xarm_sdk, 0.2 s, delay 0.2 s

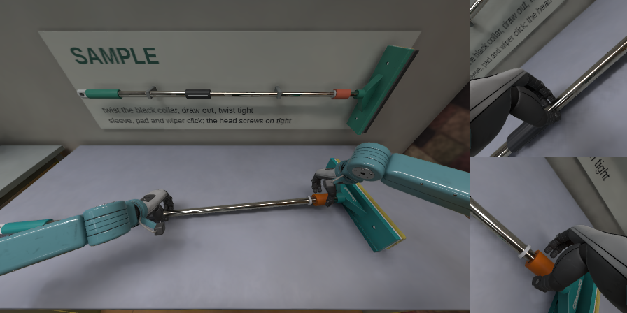R 486 -301 70, -23 -9 -97, 97 6 -24, 53, tips 15 13 124, 21 80 125, 4 81 125. L 438 227 44, 9 -7 -99, -100 -3 -8, 19, tips 15 -30 125, 21 -64 126, 4 -64 126. Base. Head 0 41. Camera 168 0 532, 75 0 -66, 0 -100 0
right.set_servo_cartesian([486.0, -301.3, 70.2, -166.3, 4.4, 94.8])
right.set_gripper_position(466)
right.move_thumb(14.9, 13.1, 124.1)
right.move_index(21.2, 80.4, 125.4)
right.move_middle(4.0, 81.0, 125.0)
left.set_servo_cartesian([437.6, 227.1, 43.5, -175.2, -4.2, -88.9])
left.set_gripper_position(166)
left.move_thumb(14.6, -30.3, 124.7)
left.move_index(21.2, -64.0, 126.1)
left.move_middle(4.3, -64.2, 125.6)
base.move(0.0, 0.0, 0.0)
head.move(0.1, 41.3)

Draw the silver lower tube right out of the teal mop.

right.set_servo_cartesian([484.9, -305.4, 65.2, -165.9, 3.9, 94.8])
right.set_gripper_position(400)
right.move_thumb(15.4, 19.6, 124.1)
right.move_index(21.2, 75.9, 125.4)
right.move_middle(4.0, 78.1, 125.0)
left.set_servo_cartesian([437.7, 226.0, 42.0, -175.2, -2.8, -86.7])
left.set_gripper_position(130)
left.move_thumb(15.1, -33.0, 123.9)
left.move_index(21.1, -61.7, 125.4)
left.move_middle(4.2, -63.6, 125.3)
